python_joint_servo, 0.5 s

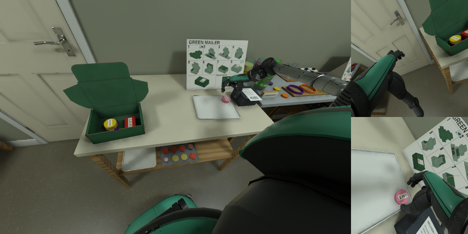R joints 50 89 -57 65 128 -52 -57, 451 -631 72, 0 1 -100, 96 29 0, 61, tips 15 9 125, 24 85 125, 6 85 126, -10 40 66, -21 39 60. L joints -12 56 34 131 70 -70 12, 433 328 172, 14 -16 -98, -97 19 -17, 96, tips 16 36 106, 21 -130 107, 4 -130 108, -13 -131 105, -31 -125 83. Torso joints 234. Base. Head -30 42. Camera 131 -42 482, 55 -37 -75, -50 -87 7
right.servo_j([0.876, 1.562, -1.002, 1.131, 2.232, -0.905, -0.994])
right.gripper.move(0.061)
right.move_thumb(0.015, 0.009, 0.125)
right.move_index(0.024, 0.085, 0.125)
right.move_middle(0.006, 0.085, 0.126)
right.move_ring(-0.010, 0.040, 0.066)
right.move_little(-0.021, 0.039, 0.060)
left.servo_j([-0.212, 0.981, 0.590, 2.289, 1.218, -1.223, 0.201])
left.gripper.move(0.096)
left.move_thumb(0.016, 0.036, 0.106)
left.move_index(0.021, -0.130, 0.107)
left.move_middle(0.004, -0.130, 0.108)
left.move_ring(-0.013, -0.131, 0.105)
left.move_little(-0.031, -0.125, 0.083)
torso.move(0.234)
base.move(0.000, 0.000, 0.000)
head.move(-0.524, 0.734)

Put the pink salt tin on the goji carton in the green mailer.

right.servo_j([0.863, 1.535, -1.008, 1.101, 2.242, -0.890, -1.022])
right.move_middle(0.007, 0.086, 0.125)
right.move_ring(-0.011, 0.040, 0.066)
right.move_little(-0.021, 0.039, 0.059)
left.move_thumb(0.015, 0.037, 0.106)
left.move_ring(-0.013, -0.131, 0.104)
left.move_little(-0.030, -0.125, 0.083)
